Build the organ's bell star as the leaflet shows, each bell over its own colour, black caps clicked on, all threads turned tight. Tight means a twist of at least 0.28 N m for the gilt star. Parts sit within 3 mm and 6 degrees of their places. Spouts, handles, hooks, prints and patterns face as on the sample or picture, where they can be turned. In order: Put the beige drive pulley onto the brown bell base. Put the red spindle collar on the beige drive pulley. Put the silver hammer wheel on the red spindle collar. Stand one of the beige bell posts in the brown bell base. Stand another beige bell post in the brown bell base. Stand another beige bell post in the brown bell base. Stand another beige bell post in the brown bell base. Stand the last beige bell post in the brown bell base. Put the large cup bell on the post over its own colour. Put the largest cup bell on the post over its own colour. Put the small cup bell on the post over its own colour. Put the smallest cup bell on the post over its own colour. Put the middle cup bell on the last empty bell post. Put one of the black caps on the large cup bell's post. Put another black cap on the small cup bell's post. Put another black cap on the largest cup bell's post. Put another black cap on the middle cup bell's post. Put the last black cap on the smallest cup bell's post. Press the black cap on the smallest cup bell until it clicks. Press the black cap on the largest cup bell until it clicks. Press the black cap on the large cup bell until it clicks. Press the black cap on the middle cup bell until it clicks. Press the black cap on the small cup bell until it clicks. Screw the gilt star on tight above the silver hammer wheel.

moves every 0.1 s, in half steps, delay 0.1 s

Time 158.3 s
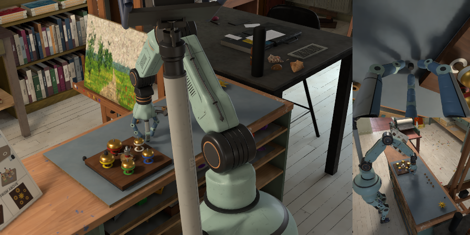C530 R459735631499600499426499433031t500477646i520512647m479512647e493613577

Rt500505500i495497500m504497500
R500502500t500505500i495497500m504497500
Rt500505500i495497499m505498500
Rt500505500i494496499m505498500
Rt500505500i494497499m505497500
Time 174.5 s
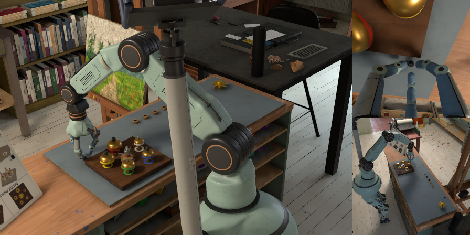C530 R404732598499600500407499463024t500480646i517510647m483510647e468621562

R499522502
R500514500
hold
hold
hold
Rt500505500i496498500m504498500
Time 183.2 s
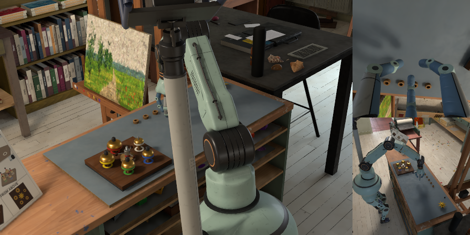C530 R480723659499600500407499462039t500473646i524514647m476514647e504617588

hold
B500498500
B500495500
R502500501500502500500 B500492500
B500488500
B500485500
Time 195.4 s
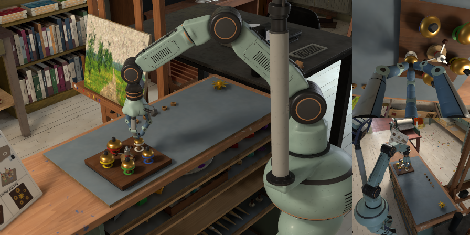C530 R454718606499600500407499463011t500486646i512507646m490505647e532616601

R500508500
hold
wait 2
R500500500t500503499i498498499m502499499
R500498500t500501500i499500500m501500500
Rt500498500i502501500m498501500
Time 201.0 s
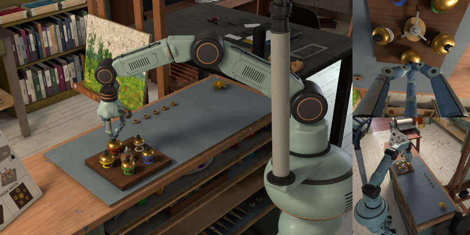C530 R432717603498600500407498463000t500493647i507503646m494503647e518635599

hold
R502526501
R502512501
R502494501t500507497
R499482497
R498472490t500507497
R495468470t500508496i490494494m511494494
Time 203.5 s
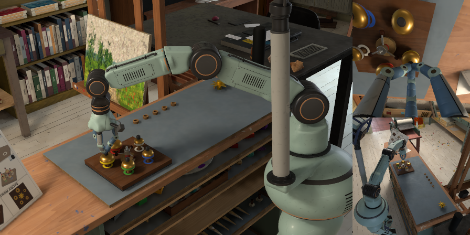C530 R428717581498600500407498463000t500493646i507504647m494504647e515640588

R503482499
R508472497i491495495
R528468486t500508496i490495494m511494493
R547470477t500509496i489494494m512493493
R559486469t500510495i488493492m513492492
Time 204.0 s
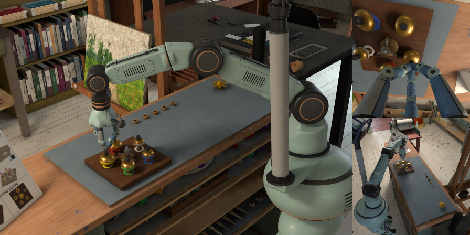C530 R431712579499600500407499463000t500493647i507503647m494503647e517635587

R562504466
R556516470
R548520475t500507497i491495495m510494494
R531518483t500504498i495498497m506497496
R517516492m506497497
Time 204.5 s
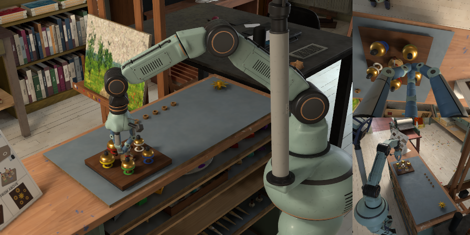C530 R446713571499600500407499463000t500493647i506503647m494503647e527620585

R506520496t500504498
R501522498
R500526500
R500530500t500505497i493496496m508495495
R500530500t500506497i492495495m509494494
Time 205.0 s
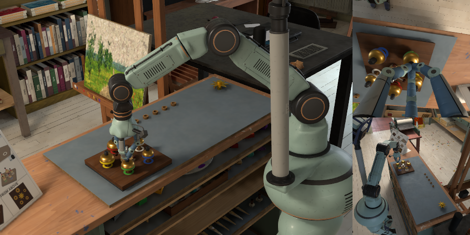C530 R448717570499600500407499463000t500493647i507504647m494504648e528620585

hold
Ri491494495
hold
R500524500
R500510500
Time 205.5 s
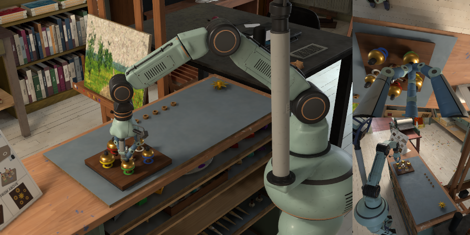C530 R448717570498600500407498463000t500494645i507505647m494505647e527620585

R500492500
R501480503
R506472507t500507497m510493494
R523468523i490494495m511493494
R538470538t500509496i489493494m512492493
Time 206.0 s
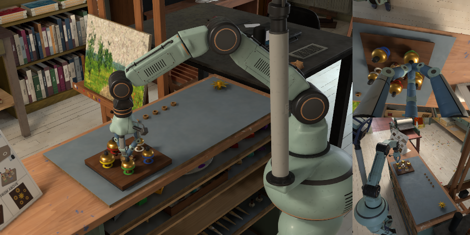C530 R449713571499600500407499463000t500494647i507504647m494504647e529618585

R548486546t500509495i488493493m513492492
R551504548t500510495
R547516544i488493492
R537520535t500507497i491495495m510494494
R525520524t500503498i495497497m506496497
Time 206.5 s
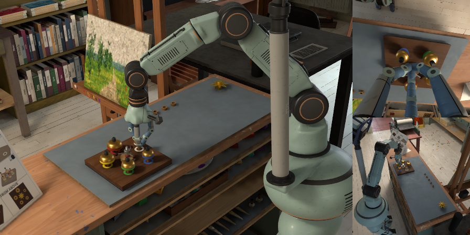C530 R461711582499600500407499463000t500494647i506504647m494504647e538609591

R514518513
R507520505m506497497
R502522501m506497496
R500526500
R500530500t500505497i493496496m508495495
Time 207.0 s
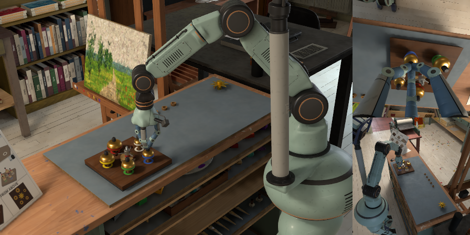C530 R464716586499600500407499463000t500493647i507504647m494504648e539608593

R500528500t500506498i492495496m509494495
Ri491494495
Rm510493495
hold
R501524498m509492494
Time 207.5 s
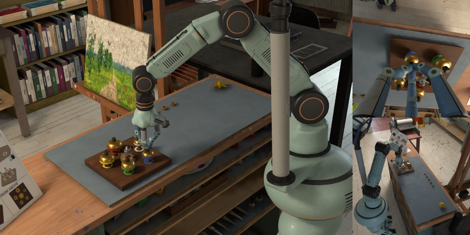C530 R465717586498600500407499463000t500495645i507506647m494506648e539609593

R499508497t500496500i499498497m501497497
R500490500t500481502i513506500m487505500
R501476507t500472501i522512500m477512500
R509466519t500476500i522512500m478513500
R525468550i514508500
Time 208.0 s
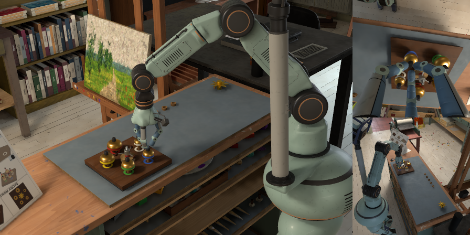C530 R465715586499600500407499463023t500479647i516510647m484509647e540608593

R537474577
R544486595t500498500m497501500
R546500600
R548508601
R548510601
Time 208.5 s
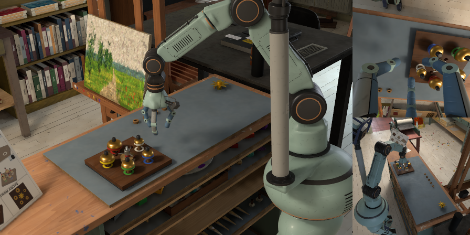C530 R474710606499600500407499463054t500465646i530517647m470517646e549602601

R548508601
R548508601
R549510599
R547510598
R548508601
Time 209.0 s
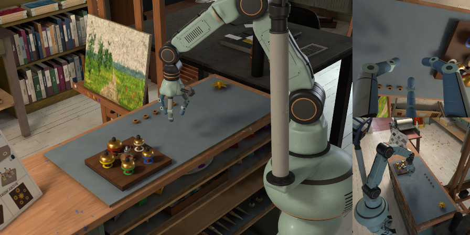C530 R487712634498600500407498463054t500465646i530517647m470517647e556600611

R548508601
R546508600
R546510600
R548510601
R548510601
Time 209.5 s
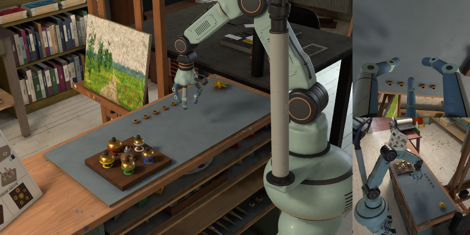C530 R500714661498600500407498463054t500465646i530517647m470517647e559601621

R547508598
R548508601501500498500
R548508601
R548510601
R548510601
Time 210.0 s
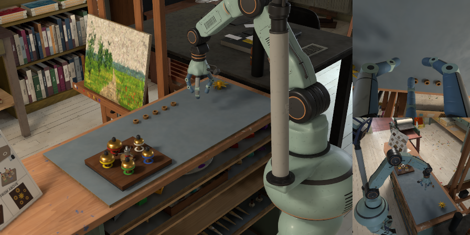C530 R513716689499600499407499463054t500465646i530517647m470517647e562606634

R546508600
R546508600
R546510600
R548510601
R547510598
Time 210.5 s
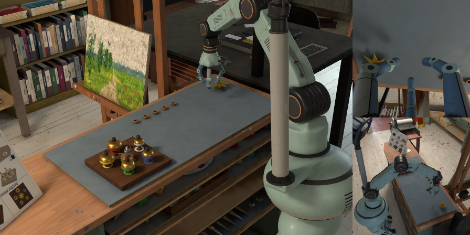C530 R526719716499600500407499463054t500465646i530517647m470517647e564616649

R542510590
R535514576
R524516551
R514516528
R506508511
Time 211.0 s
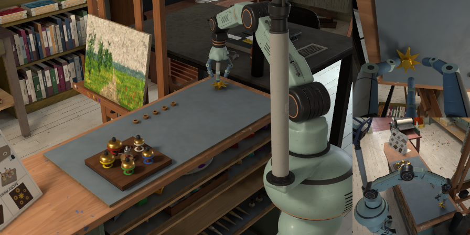C530 R537722738499600500407499463054t500465646i530517647m470517647e568630662

hold
hold
hold
hold
R497506501t500504500i496497500m504498500
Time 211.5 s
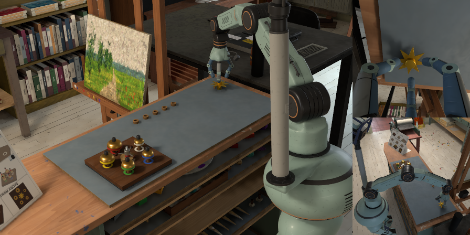C530 R537723739499600500407499463054t500465646i530517647m470517647e568631663

R497514501
R497522501t500504500i496497500m504498500
R500524500t500504500i495498500m504498500
R500520500t500504500i495498500m504498500
R500512500t500504500i495498500m504498500
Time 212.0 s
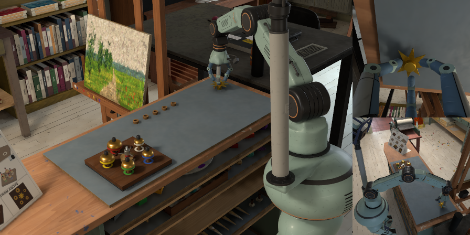C530 R537728740499600500407499463042t500471646i525514647m475515647e567633664

R500506500t500504500i496497500m504497500
Rt500504500i496497500m504497500
Rt500504500i496497500m504497500
Rt500504500i495498500m504498500
Rt500504500i495498500m504498500
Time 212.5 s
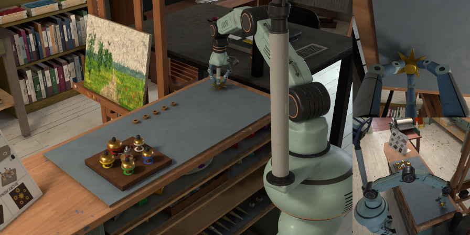C530 R537729740499600500407499463029t500477646i518510647m481511647e567633664

Rt500504500i495497500m504498500
Rt500504500i495497500m505498500
Rt500503499i496497498m504498498
Rt500507496i490494493m510494494
Rt500512493i484490489m516491490
Rt500513494m516491491
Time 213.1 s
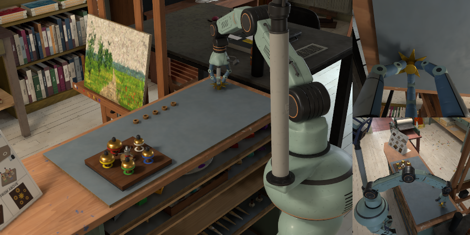C530 R537729740499600500407499463022t500480647i515509647m483509647e567633664

hold
R498498499t500512495i485491492
R495486491
R487474479
R472472453
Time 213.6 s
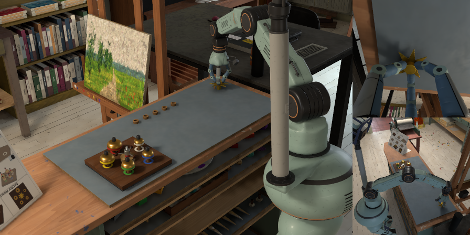C530 R536728739499600500407499463020t500480646i514508646m484509646e567632664

R457474427
R446478412
R443482408
R443484408
R443484408
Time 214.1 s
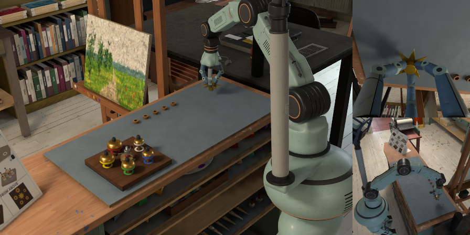C530 R525722720499600501407499463020t500480646i514508646m484509646e563620652

R444484407
R444486407
R444486407
R444484411
R445484409497498501500
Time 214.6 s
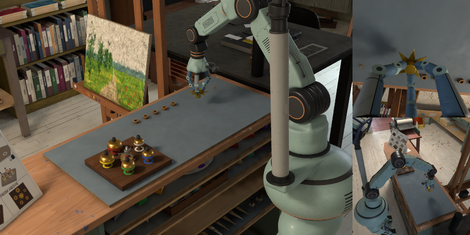C530 R510718695499600501407500463020t500480646i514508646m484509646e559610637

R445484409
R443484408
R441484408500500500500
R445486409
R444486407
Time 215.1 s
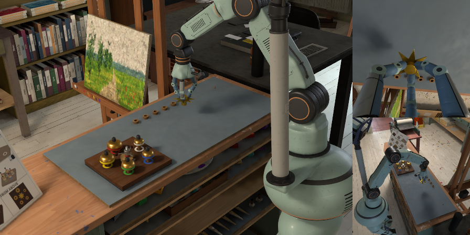C530 R495713670499600501407499462020t500480646i514508646m484509646e555606625

R443484408
R443484408
R443486408
R443486408
R445484409
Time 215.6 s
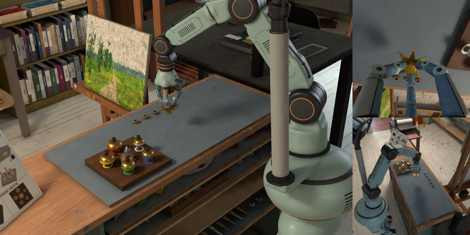C530 R479709645499600501407500462020t500480646i514508646m484509646e550605615

R445484409
R443484408
R443488408
R443490408m514491492
R443494408
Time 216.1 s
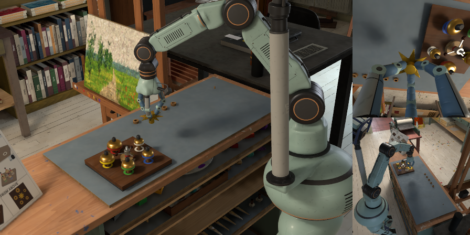C530 R464705620500600500407500462020t500480646i514508646m484509646e543607606

R443498408499500502500
R445502409
R452506419
R458510434
R472514458
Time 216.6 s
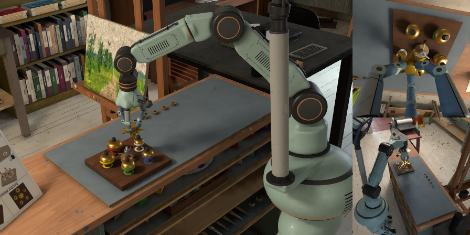C530 R450705596499600501407500462020t500480646i514508646m484508646e533615596

R485514479
R495508491
R498504495499498502500
hold
hold
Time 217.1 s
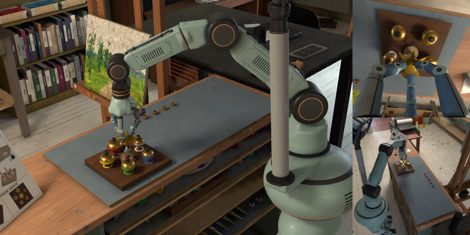C530 R445707589499600500408499462020t500480646i514508646m484508646e529618593

hold
Ri486490491
hold
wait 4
R503504499500498500500
R503510499
